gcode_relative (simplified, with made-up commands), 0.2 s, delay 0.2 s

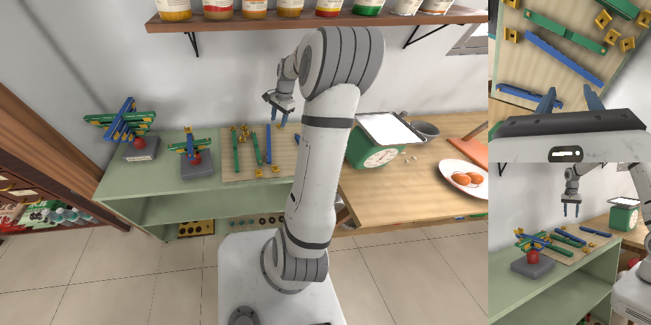R 600 -82 138, 1 0 -100, 88 48 1, 54. Base. Camera -1 142 610, 62 -7 -78, -11 -99 0

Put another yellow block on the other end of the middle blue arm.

G91 G1 X33.2 Y-18.4 Z-21.3 A-0.3 B-0.1 C-2.0 S54.0
